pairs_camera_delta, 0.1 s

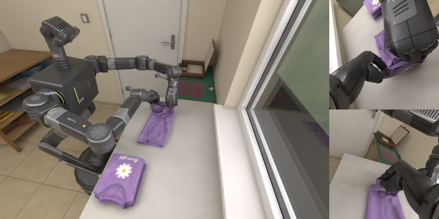R -86 -52 1011, 4 55 84, 56 -70 43, 0, tips 15 40 124, 22 51 126, 4 49 125, -13 47 121, -28 49 110. L 31 -35 991, 4 53 85, 17 -84 52, 0, tips 15 -45 121, 20 -58 126, 5 -57 125, -13 -51 122, -28 -53 109. Base. Camera 749, 1 -75 -66

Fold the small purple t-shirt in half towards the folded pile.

R: position x=+0 y=-1 z=+2 rotation rx=-0.1 ry=+0.0 rz=+0.0 thumb thumb_x=+7 thumb_y=+42 thumb_z=-26 index index_x=-4 index_y=-28 index_z=-15 middle middle_x=+2 middle_y=-12 middle_z=-7 ring ring_x=+0 ring_y=+0 ring_z=+0 little little_x=+0 little_y=+1 little_z=+0 | L: position x=+0 y=-1 z=+2 rotation rx=-0.1 ry=+0.0 rz=+0.0 thumb thumb_x=+6 thumb_y=-33 thumb_z=-21 index index_x=-1 index_y=+26 index_z=-12 middle middle_x=+0 middle_y=+11 middle_z=-5 ring ring_x=+0 ring_y=-1 ring_z=+0 little little_x=+0 little_y=-1 little_z=+0 | base forward=+0 left=-6 turn_left=+0.0
